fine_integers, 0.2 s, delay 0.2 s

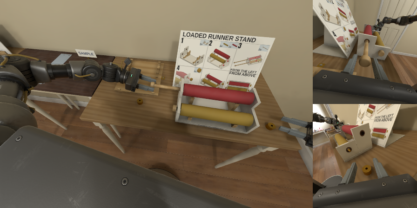R 515 -426 52, 34 89 -29, 93 -36 0, 48. L 519 173 96, 15 -96 -25, -99 -15 -5, 45. Base. Camera 120 23 525, 56 18 -81, 31 -95 0
51543,-42632,5153,-17270,-11895,-12788,4835,51862,17294,9597,14982,-13428,12148,4463,0,0,0

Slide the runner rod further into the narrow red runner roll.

51535,-42648,5144,-17237,-11911,-12779,4835,51796,17889,9535,14270,-12603,12174,463,0,0,2
